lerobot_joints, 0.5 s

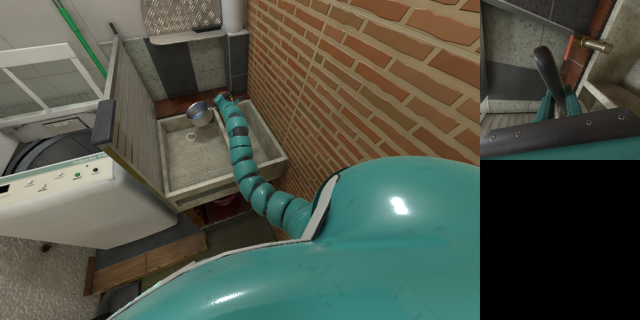R joints 36 12 -29 16 -25 -14 39, 902 -179 309, 95 4 -31, -25 -50 -83, 20. Torso joints 734. Camera 151 -27 849, 53 -19 -83, -34 -94 0
{"j1.pos": 35.9, "j2.pos": 12.0, "j3.pos": -29.3, "j4.pos": 16.1, "j5.pos": -25.3, "j6.pos": -13.6, "j7.pos": 38.8, "grip.pos": 19, "t1.pos": 734.3}

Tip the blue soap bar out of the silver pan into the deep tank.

{"j1.pos": 39.3, "j2.pos": 13.4, "j3.pos": -27.3, "j4.pos": 19.9, "j5.pos": -11.4, "j6.pos": -20.9, "j7.pos": 14.9, "grip.pos": 0, "t1.pos": 736.3}
